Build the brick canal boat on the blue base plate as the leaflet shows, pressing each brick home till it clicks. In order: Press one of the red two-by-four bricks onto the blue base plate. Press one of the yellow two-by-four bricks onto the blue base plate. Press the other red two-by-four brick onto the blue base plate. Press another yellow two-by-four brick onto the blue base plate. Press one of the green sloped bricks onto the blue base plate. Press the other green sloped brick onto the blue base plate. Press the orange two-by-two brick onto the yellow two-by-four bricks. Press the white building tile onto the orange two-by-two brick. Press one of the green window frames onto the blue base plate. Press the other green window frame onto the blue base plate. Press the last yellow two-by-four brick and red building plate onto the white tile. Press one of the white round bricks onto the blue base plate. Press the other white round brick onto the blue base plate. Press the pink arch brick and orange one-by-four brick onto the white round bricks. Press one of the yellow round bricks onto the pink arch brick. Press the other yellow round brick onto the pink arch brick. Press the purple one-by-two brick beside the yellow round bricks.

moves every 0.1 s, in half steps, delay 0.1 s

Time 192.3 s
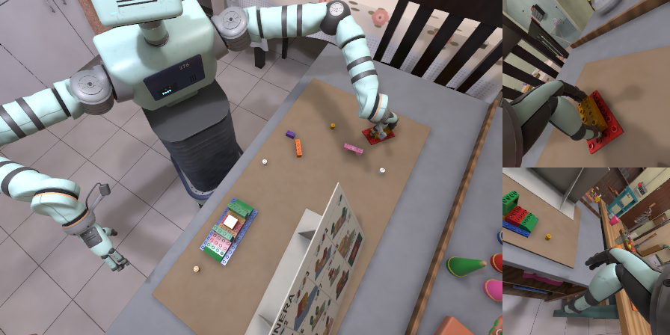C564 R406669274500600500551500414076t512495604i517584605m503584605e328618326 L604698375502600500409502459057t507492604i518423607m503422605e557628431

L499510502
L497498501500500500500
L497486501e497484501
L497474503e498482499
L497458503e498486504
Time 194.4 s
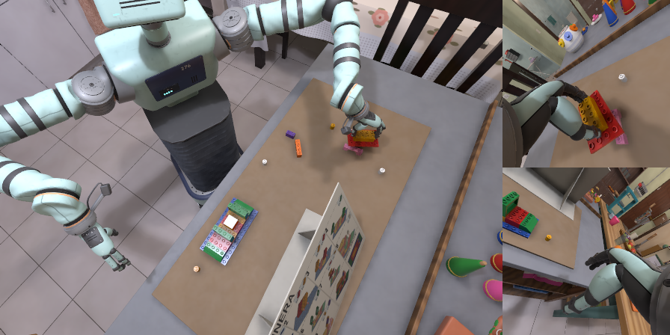C564 R406669274500600500551500414076t512495604i517584605m503584605e327618327 L578682360502600499400502508057t507492604i518423607m504422605e555620436

L427484457499538502500e496492479
L426484459500538500500
L426484459500538500500
L428486460499538502500
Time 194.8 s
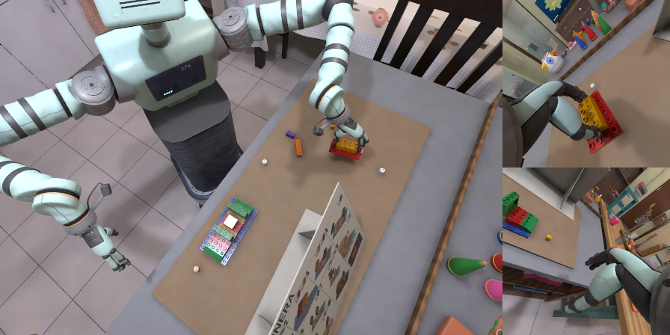C564 R406669274500600500551500414076t512495604i517584605m503584605e327618327 L562680350502600499407502537057t507492604i518423607m504422605e555619432

L430486461501538503500
L430486461500538500500
L428488460499538502500
L428488460499538502500
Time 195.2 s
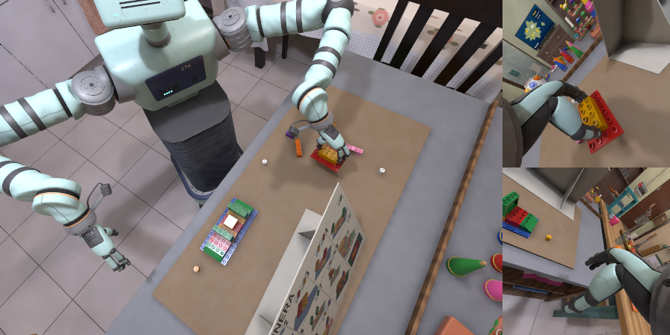C564 R406669274500600500551500414076t512495604i517584605m503584605e327618327 L546677341501600499422501562057t507492604i518423607m504422605e555619425

L431486459500538500500
L431486459500538500500
L430488461499538502500e489500456
L428488460499538502500
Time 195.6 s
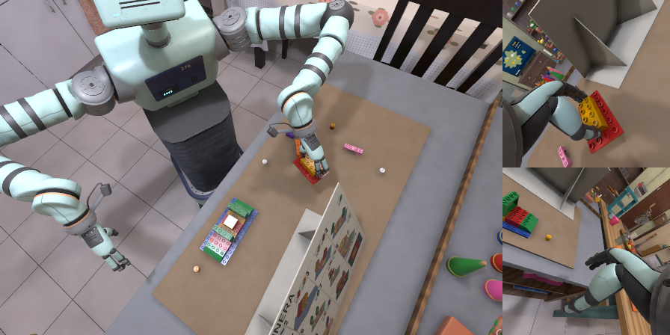C564 R406669274500600500551500414076t512495604i517584605m504584605e327618327 L531675332501600499443501582057t507492604i518423607m504422605e553619417

L428488460499538502500
L430490461499538502500
L430490461500538500500
L428490460500538500500
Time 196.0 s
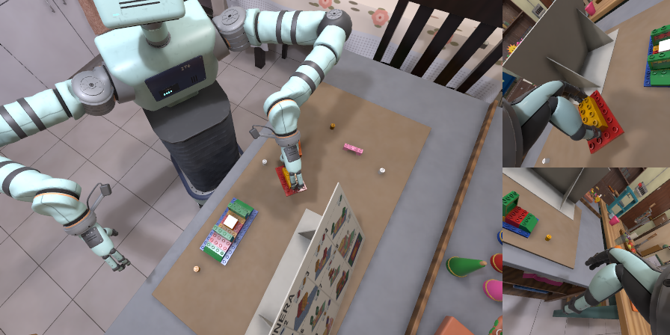C564 R406669274500600500551500414076t512495604i517584605m503584605e327618327 L515673322500600500469500595057t507492604i518423607m504422605e550620407

L428490460499538502500
L426490459497538501500
L426490459497538501500
L426492459499538502500
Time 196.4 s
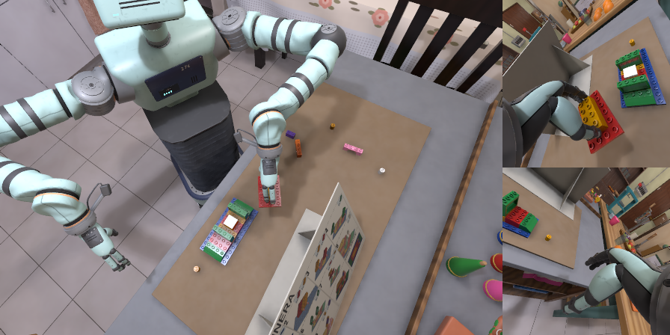C564 R406669274500600500551500414076t512495604i517584605m503584605e327618327 L499672312500600500498500600057t507492604i518423607m504422605e544623395

L426494459500538500500
L426496459498538499500
L426498459497538501500
L434508462499538502500
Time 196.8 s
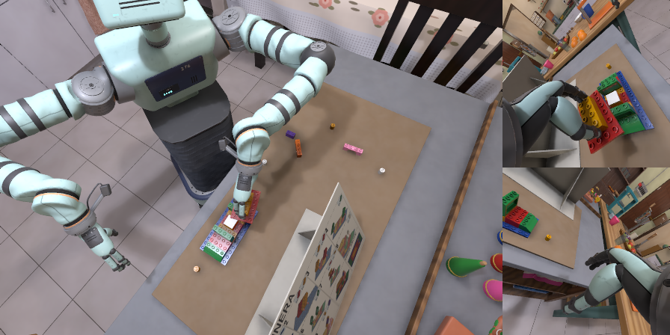C564 R406669274500600500551500414076t512495604i517584605m504584605e327618327 L482672303500600500527500596057t507492604i518423607m504422605e535627383

L442516468499536502500
L463526479497526501500
L485532494498514499500
L499520502500506500500
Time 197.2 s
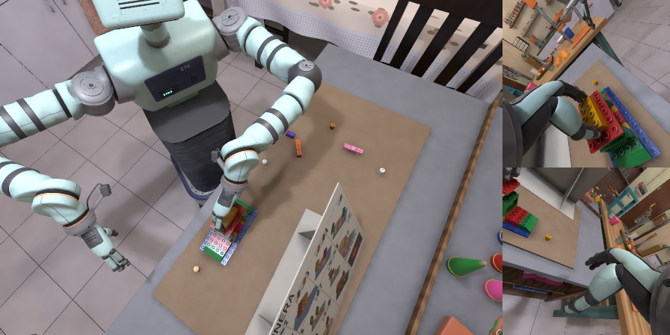C564 R406669273500600500551500414076t512495604i517584605m504584605e327618327 L473678297500600500546500589057t507492604i518423607m504422605e529633377

L501504503
hold
hold
hold
hold
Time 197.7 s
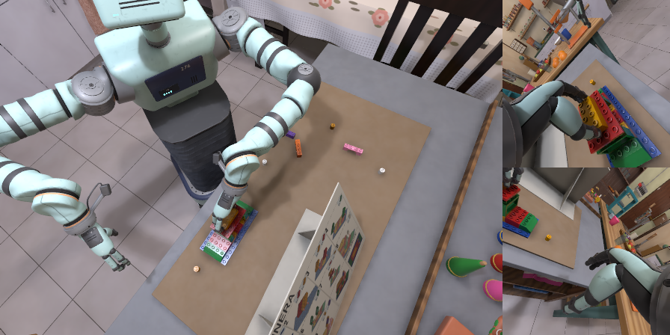C564 R406669274500600500551500414076t512495604i517584605m503584605e327618327 L473679297499600500547500588057t507492604i518423607m504422605e529634377

L503496503
L505496504
hold
hold
hold
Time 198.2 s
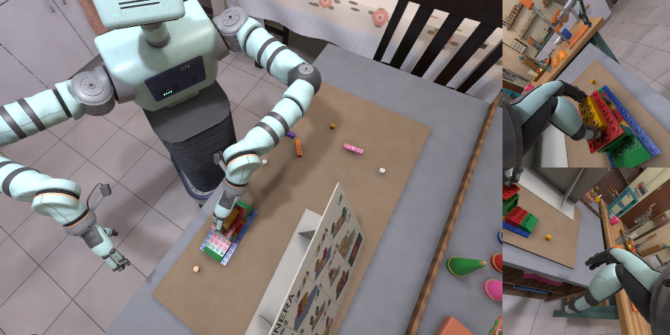C564 R406669274500600500551500414076t512495604i517584605m503584605e327618327 L474678297499600500547500589057t507492604i518423607m504422605e529634377

L501504503
L502510501e498504499
L500510500
L501506503
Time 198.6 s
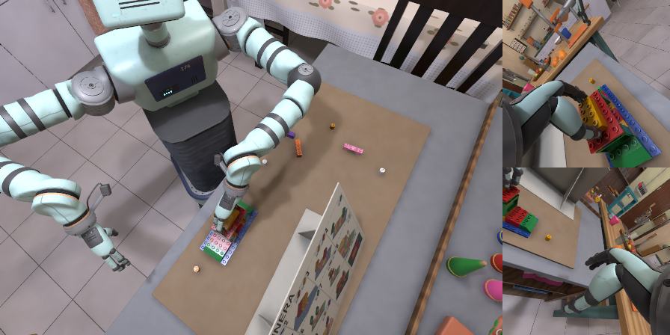C564 R406669274500600500551500414076t512495604i517584605m503584605e327618327 L474681297499600500546500589057t507492604i518423607m504422605e529634377

L500504504
L500500504499500502500
hold
hold
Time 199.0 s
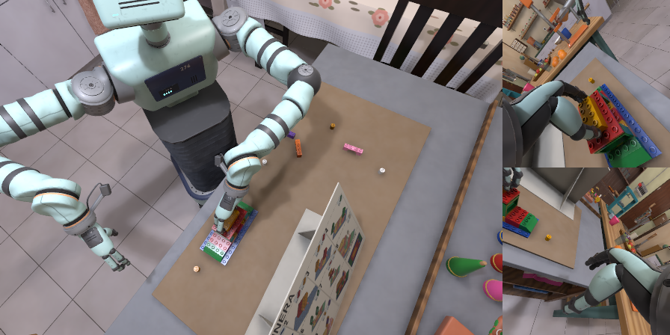C564 R406669274500600500551500414076t512495604i517584605m503584605e327618327 L474681297499600500546501589057t507492604i518423607m504422605e529635377

L501504503
L500510504
L500516504
L501520503
L501526503
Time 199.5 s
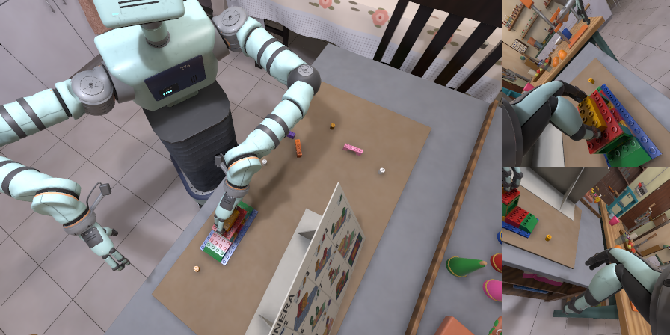C564 R406669274500600500551500414076t512495604i517584605m503584605e327618326 L473682297498600499546501589057t507491604i518423607m503422605e529636377

L501528503
hold
L501524503503500499500
hold
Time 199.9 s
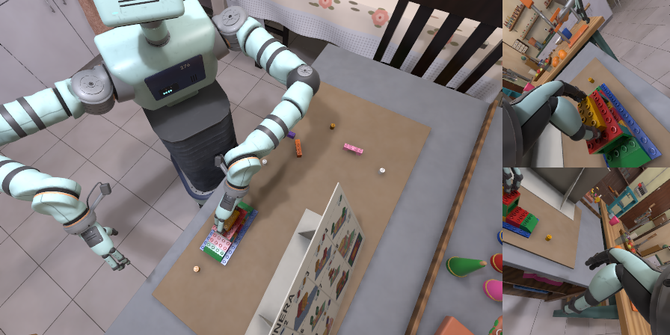C564 R406669274500600500551500414076t512495604i517584605m504584605e328618326 L473683297499600499546502589057t506492604i517423607m503422605e529636377

hold
L501516503502500501500t506476496i500513500m500512499
L500506504500500500500t500499500i500500501m500500501
L500502504t500501500i500499500m500499500
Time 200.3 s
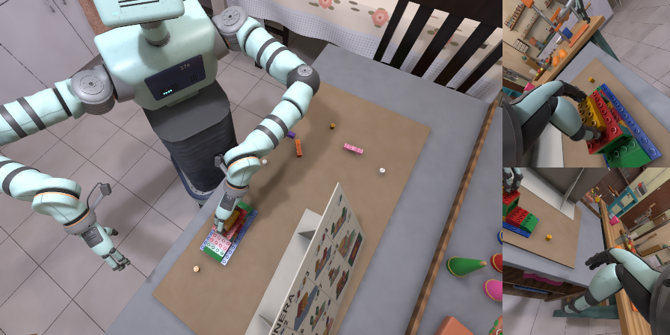C564 R406670274500600500551500414076t512495604i517584605m504584605e328618326 L473682297499600498546502589059t506493603i518422607m503421605e529636377

L500500504t500501500i500499500m500499500
L500494504t500501500i500499500m500499500
Lt500501500i500498500m500498500
L500486504t503508500i500494499m500492500
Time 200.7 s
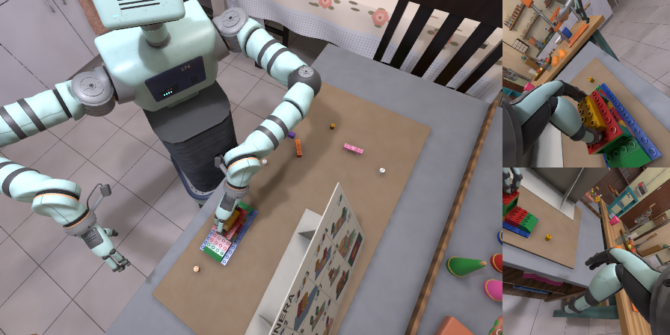C564 R406669274500600500551500414076t512495604i517584605m503584605e327618327 L473683297499600499546502589064t506496603i518419607m503419605e530636377

L500480504t505513500i500494498m500491500
L501472503t505510500i500494498
L499468502t504504500m500498500
L498478504i500495498m500502500
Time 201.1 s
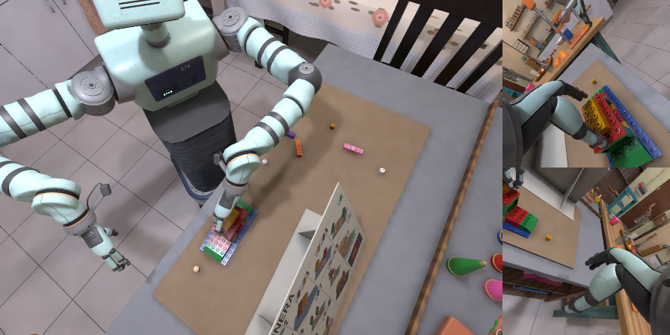C564 R406669274500600500551500414076t512495604i517584605m504584605e327618327 L473677297499600499546502589081t511507604i518415606m503411605e530633377

L500490504t502499501m500503500
L501496503m500504500
Li500497499m500504500
Lt500499500i500498499
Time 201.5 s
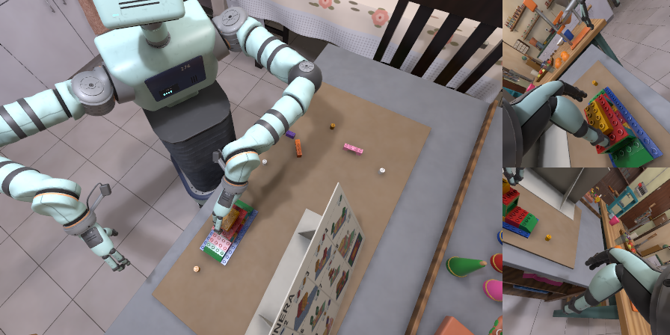C564 R406669274500600500551500414076t512495604i517584605m503584605e327618327 L473677297499600499546502589078t513506605i518414605m503415605e530633377

Li500499500
L512492507500498500500t500495500i500504500m500505500
L533482514500492500500t500490500i500509500m500510500
L558480523500484500500t500488500i500510500m500512500
L580486533500476500500t500489500i500510499m500511500
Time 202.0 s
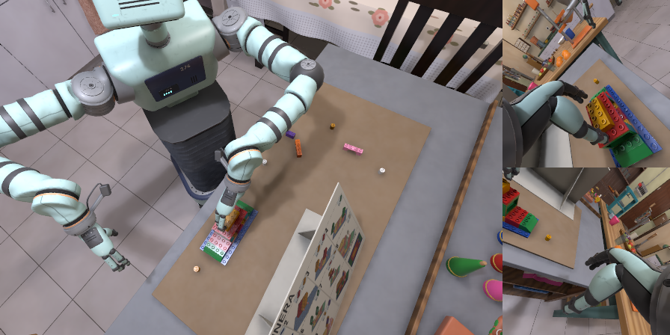C564 R406669273500600500551500414076t512495604i517584605m503584605e327618327 L478674299499600499542502591063t513498605i517422606m503423605e534631382

L593494537500472500500t500496500i500508500m500505500
L598498536500470500500t500496500i500504500m500503500
L598504536500470500500t500496500i500502500
L597506538501470498500t501484498i500509499m500506499
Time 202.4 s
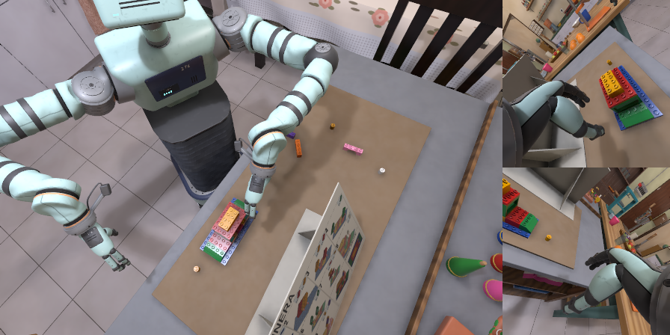C564 R406669274500600500551500414076t512495604i517584605m503584605e327618327 L499674306499600498521502598048t513491605i517430606m503431605e545629395

L597508538503470499500t500497500i500502500m500501500e531492555
L598510536502468501500t500503500i500499500e526494551
L596510536500468500500e522498549
L596510536501468498500
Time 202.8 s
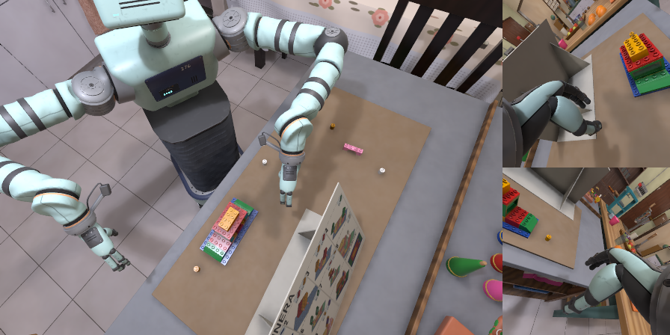C564 R406669274500600500551500414076t512495604i517584605m503584605e327618327 L520676314500600498498502600041t513487604i517433605m503432605e551628407

L596510536503468499500t500502500
L596512536502468501500
L597512534500468500500
L595512533501468498500
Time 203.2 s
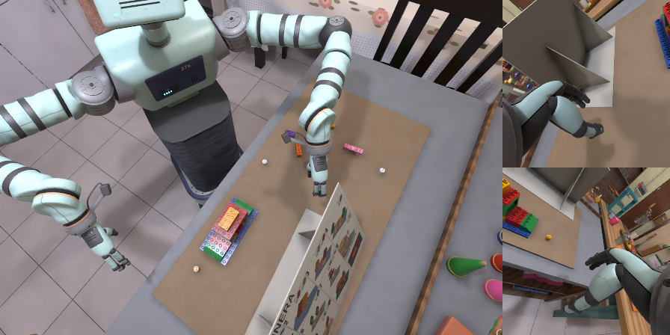C564 R406669274500600500551500414076t512495604i517584605m504584605e327618327 L542679321500600499473501596045t513489604i517432605m503432605e554628417

L594512535501468498500
L597512534500468500500
L597512534500468500500
L595512533501468498500
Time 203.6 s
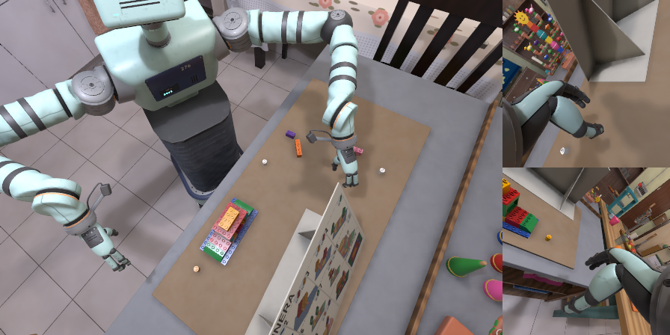C564 R406669274500600500551500414076t512495604i517584605m504584605e327618327 L563683328500600500451500587045t513489604i517432605m503432605e556629424

L596514536501468498500e501502507
L596514536500468500500
L595514533500468500500
L591518531501470498500
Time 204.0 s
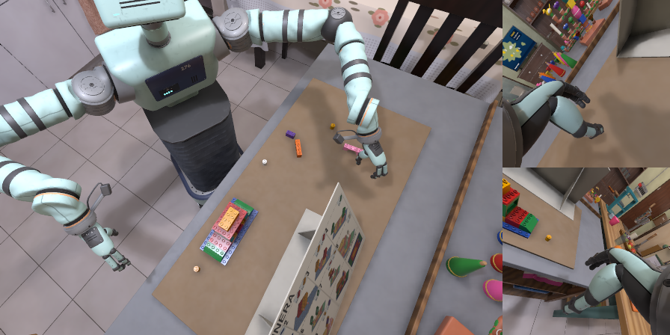C564 R406669274500600500551500414076t512495604i517584605m503584605e327618327 L585686335499600500431499572045t513489604i517432605m503432605e556630425

L572526525501474498500
L544532515501480498500
L516526507499488497500
L503512503
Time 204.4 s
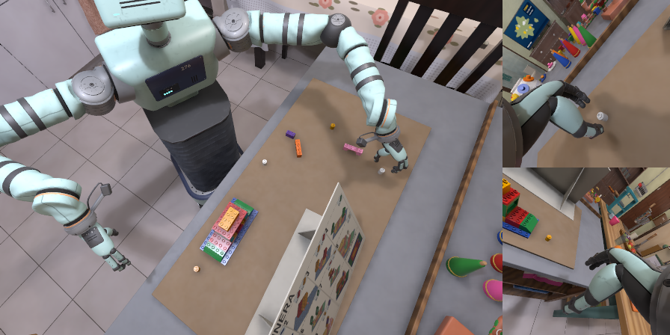C564 R406669274500600500551500414076t512495604i517584605m504584605e327618327 L598693339500600501419499559045t513489604i517432605m503432605e556633423

L499500502500500500500
L497496501
hold
L496504498t500495500i500505500m500505500
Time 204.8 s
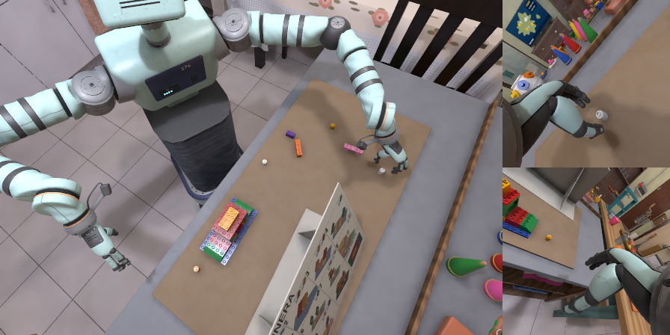C564 R406669274500600500551500414076t512495604i517584605m504584605e327618327 L599694340500600500419500559045t513489604i517432605m503432605e556634423

L495514496
L495522496498502499500t500495500i500505500m500505500
L498526499t500496500i500505500m500505500
L499520502500500500500t500496500i500505500m500505500
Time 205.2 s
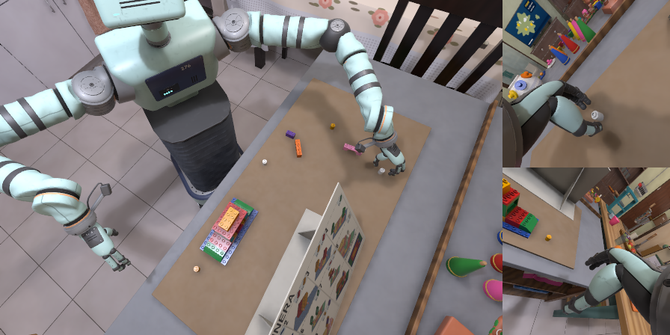C564 R406669274500600500551500414076t512495604i517584605m503584605e327618327 L598698338500600500419500559035t513484605i517437605m503437605e556636422

Lt500496500i500505500m500505500
Lt500496500i500505500m500505500
Lt500496500i500505500m500505500
Lt500496500i500505500m500505500
